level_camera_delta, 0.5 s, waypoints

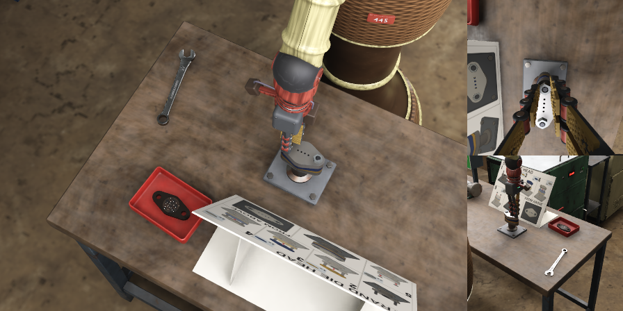R 85 1224 595, 0 100 0, 38 0 93, 17. Camera 1356, -2 91 42, 100 2 0

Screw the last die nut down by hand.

R500500501500632500493
